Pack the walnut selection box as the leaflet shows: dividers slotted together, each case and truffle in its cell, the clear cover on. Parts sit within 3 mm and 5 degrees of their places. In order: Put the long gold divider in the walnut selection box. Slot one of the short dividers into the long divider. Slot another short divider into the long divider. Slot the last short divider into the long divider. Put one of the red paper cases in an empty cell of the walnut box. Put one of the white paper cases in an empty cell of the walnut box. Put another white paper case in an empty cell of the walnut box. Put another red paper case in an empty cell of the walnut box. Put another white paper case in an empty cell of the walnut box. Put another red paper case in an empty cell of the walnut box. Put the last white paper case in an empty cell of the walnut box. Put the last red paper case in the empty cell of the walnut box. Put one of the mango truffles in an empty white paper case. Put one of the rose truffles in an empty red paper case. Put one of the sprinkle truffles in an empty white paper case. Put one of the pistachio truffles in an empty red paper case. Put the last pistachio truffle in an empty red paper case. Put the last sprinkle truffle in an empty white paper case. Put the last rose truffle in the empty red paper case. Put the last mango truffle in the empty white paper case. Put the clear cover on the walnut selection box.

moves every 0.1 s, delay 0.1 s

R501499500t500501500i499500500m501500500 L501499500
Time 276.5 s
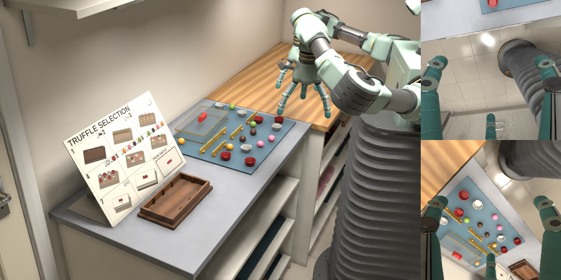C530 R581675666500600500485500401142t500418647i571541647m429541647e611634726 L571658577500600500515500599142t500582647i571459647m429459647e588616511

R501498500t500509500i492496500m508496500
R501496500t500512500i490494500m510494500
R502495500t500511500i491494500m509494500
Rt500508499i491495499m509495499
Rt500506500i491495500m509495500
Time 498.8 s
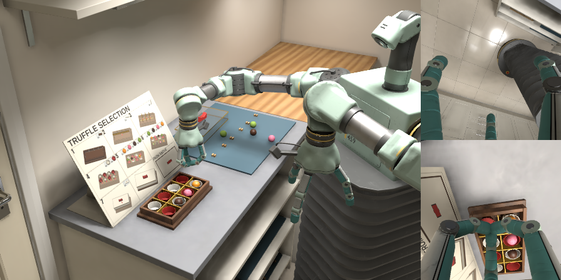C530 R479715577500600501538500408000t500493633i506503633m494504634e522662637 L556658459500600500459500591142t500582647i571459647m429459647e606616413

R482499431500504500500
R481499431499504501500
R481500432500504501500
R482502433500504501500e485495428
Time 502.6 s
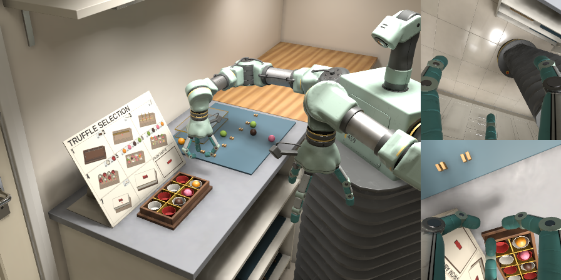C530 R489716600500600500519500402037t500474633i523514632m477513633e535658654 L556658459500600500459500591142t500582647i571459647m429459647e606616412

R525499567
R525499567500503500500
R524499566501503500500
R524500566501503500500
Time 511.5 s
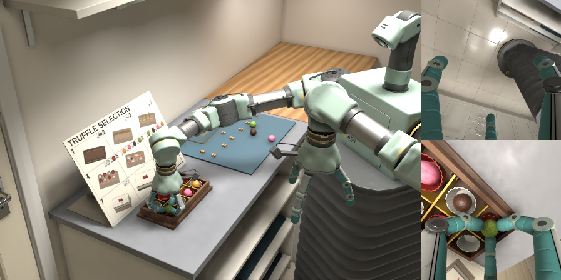C530 R466726532500600500477500403022t500479632i517508632m484508632e510667588 L556658459500600500459500591142t500582647i571459647m429459647e606616412

hold
R501498502
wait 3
R501499501
R502500501t500503499m503498499
Rt500501500i499499500m501499500
Rt500499500i501500500m499500500
Rt500498500i502501500m498501500
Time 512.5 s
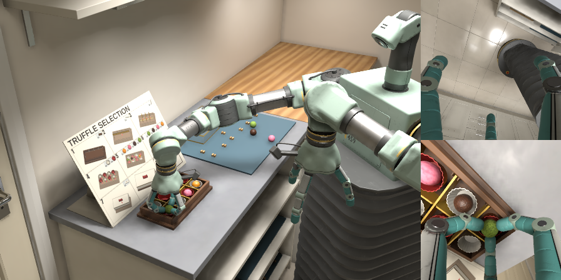C530 R466726533500600500477500403022t500479632i517508632m484508633e510667589 L556658459500600500459500591142t500582647i571459647m429459647e606616412

R501499501t500497500i502502500
Ri502501500
Rt500498500
hold
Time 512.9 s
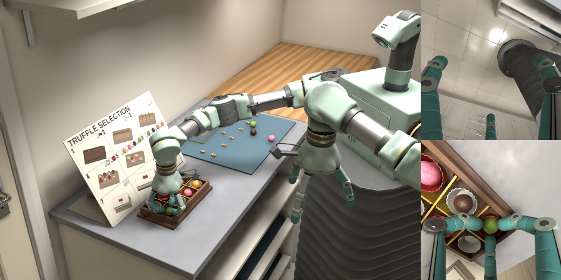C530 R466726533500600500477500403026t500477632i519509632m482509633e510667589 L556658459500600500459500591142t500582647i571459647m429459647e606616412

hold
Ri501501500m499501499
Rt500503501i499501501m501501500
Rt500502500i497500500m504499499
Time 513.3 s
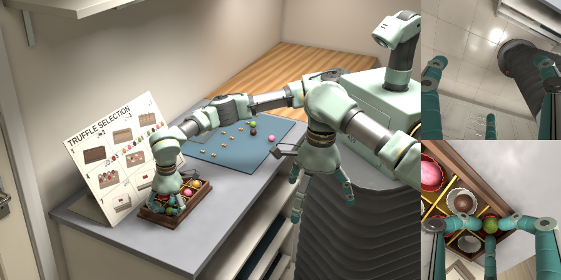C530 R466726533500600500477500403027t500477632i519510632m482510633e510667589 L556658459500600500459500591142t500582647i571459647m429459647e606616412

Rt500504499i495498498m506497497
Rt500505498i493496496m507496496
Rt500501501i501501501m498501501
hold
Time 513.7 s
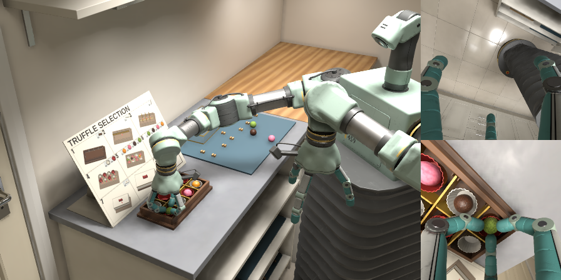C530 R466726533500600500477500403018t500481631i515508630m487508630e510667589 L556658459500600500459500591142t500582647i571459647m429459647e606616412

Ri504502503m495503503
Ri502501501m498501501
Rt500499500
hold
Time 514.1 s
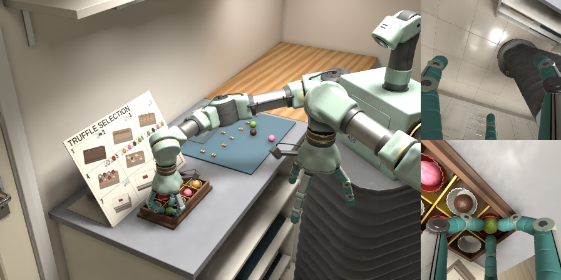C530 R466726533500600500477500403023t500480633i517510632m483510633e510667589 L556658459500600500459500591142t500582647i571459647m429459647e606616412

hold
R503485504500499500500t500497500i504502501m497502500
R507472511t500496500i505503501
R515467528500497500500t500494500i506503500m495503500
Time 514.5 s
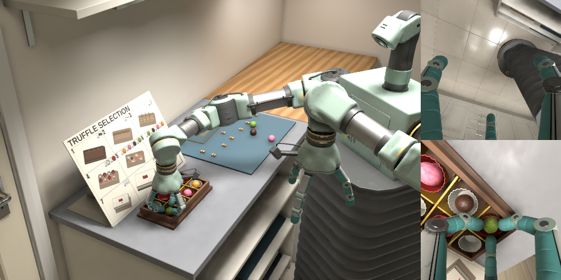C530 R467725533501600500477501403027t500478633i519511633m481511633e510667589 L556658459500600500459500591142t500582647i571459647m429459647e606616412

R524474546500496500500t500496500i503502500
R531484559500495500500
R534491565500495500500
R536495566500495500500
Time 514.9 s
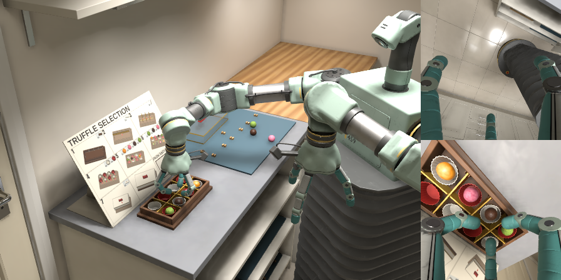C530 R474717547500600500481500402036t500473633i523513633m477513633e510663605 L556658459500600500459500591142t500582647i571459647m429459647e606616412

R536497566500494499500
R536497566500494499500
R535497566500494499500
R536498566500495500500
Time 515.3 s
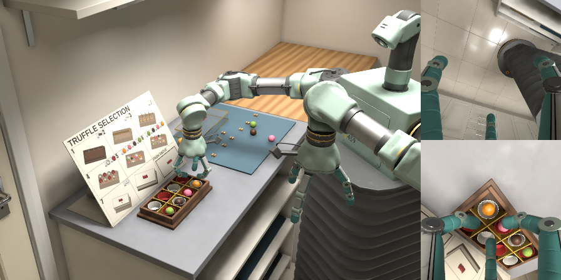C530 R485716569500600500488500401037t500473633i523513633m477513633e517662629 L556658459500600500459500591142t500582647i571459647m429459647e606616412

R536498566500495500500
R536498566500495500500
R535498565501494499500
R535498565501494499500
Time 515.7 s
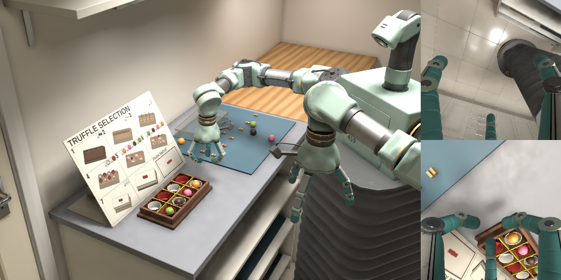C530 R496716592499600500494500400037t500473633i523513633m477513633e531659650 L556658459500600500459500591142t500582647i571459647m429459647e606616412

R535498565501495499500
R536498565500495500500
R536498565500495500500
R536499565500494500500
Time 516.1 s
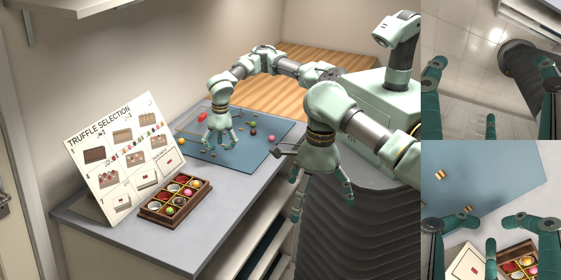C530 R508716613500600500500500400037t500473633i523513633m477513633e549651666 L556658459500600500459500591142t500582647i571459647m429459647e606616412

R535499565500494500500
R535499565500495500500e559464519
R535499565500495500500e559467515
R536499565500495500500e557470510
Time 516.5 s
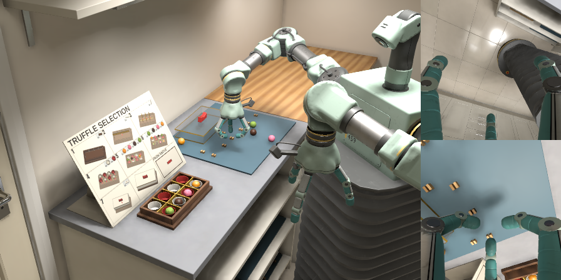C530 R519716635500600500507500400037t500473633i523513633m477513633e569638676 L556658459500600500459500591142t500582647i571459647m429459647e606616412

R536499565500495500500e553473506
R536500565501495500500e550477503
R535500565501495500500
R534501564501494500500
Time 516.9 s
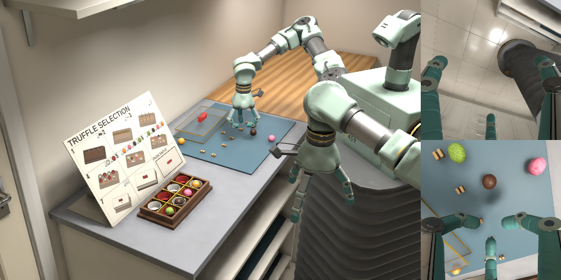C530 R530716657500600500512500401037t500473633i523513633m477513633e588628679 L556658459500600500459500591142t500582647i571459647m429459647e606616412

R533502562500495500500
R529506553500495500500
R524509542
R515508525
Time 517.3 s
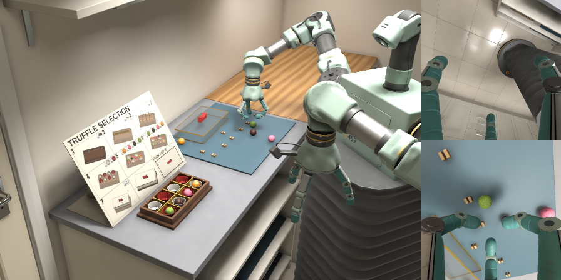C530 R540718677500600500518500402037t500473633i523513633m477513633e600624679 L556658459500600500459500591142t500582647i571459647m429459647e606616413

R508504512501499500500
hold
hold
hold
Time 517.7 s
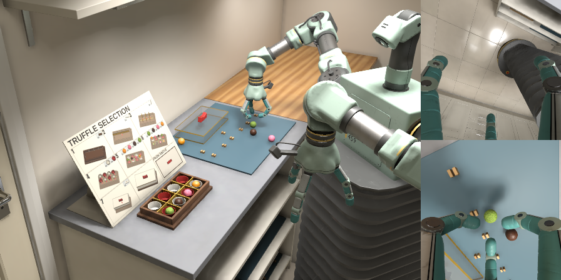C530 R543720681500600500520500402037t500473633i523513633m477513633e603624678 L556658459500600500459500591142t500582647i571459647m429459647e606616413

hold
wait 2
R501498498
hold
hold
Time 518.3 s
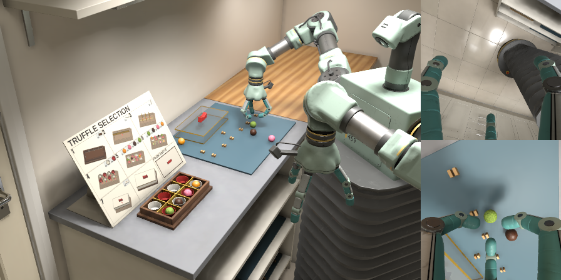C530 R543720681500600500520500402037t500473633i523513633m477513633e603624678 L556658459500600500459500591142t500582647i571459647m429459647e606616413

hold
hold
R501505499500494500500
R501511499500488500500
R501518499500486500500e494511503
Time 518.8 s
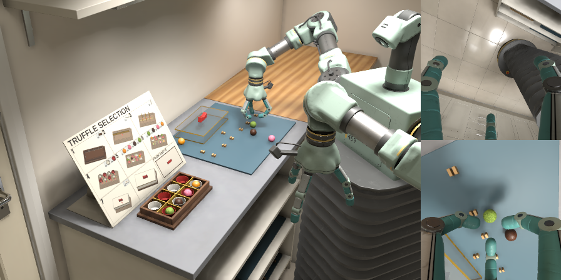C530 R543721681500600500523500403037t500473633i523513633m477513633e602624678 L556658459500600500459500591142t500582647i571459647m429459647e606616413

R501520500500487501500
R501520500
R501517500500495500500
R501511499500498500500
